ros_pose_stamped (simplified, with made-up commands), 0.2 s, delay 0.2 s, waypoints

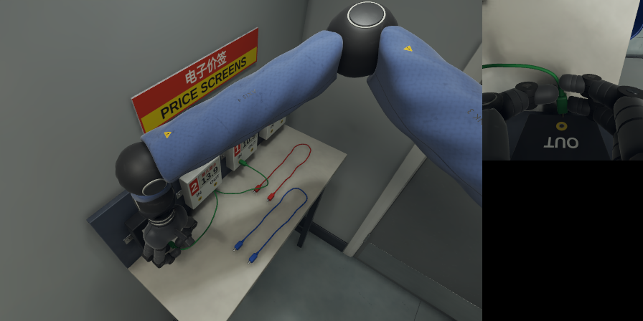R 773 -31 890, 3 0 -100, -6 100 0, 4, tips 0 -16 158, 15 5 160, -15 16 161. Camera 428 76 1597, 46 -48 -75, -73 -69 0
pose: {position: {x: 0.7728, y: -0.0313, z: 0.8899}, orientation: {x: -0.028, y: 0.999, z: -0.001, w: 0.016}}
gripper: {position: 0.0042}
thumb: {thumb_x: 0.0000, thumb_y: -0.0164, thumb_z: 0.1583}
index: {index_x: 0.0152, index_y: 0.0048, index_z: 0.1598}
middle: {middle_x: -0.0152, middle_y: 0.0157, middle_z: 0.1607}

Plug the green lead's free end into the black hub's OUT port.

pose: {position: {x: 0.7805, y: -0.0273, z: 0.8901}, orientation: {x: 0.011, y: 1.000, z: 0.006, w: 0.015}}
gripper: {position: 0.0000}
thumb: {thumb_x: 0.0000, thumb_y: -0.0110, thumb_z: 0.1553}
index: {index_x: 0.0152, index_y: 0.0007, index_z: 0.1576}
middle: {middle_x: -0.0152, middle_y: 0.0098, middle_z: 0.1577}
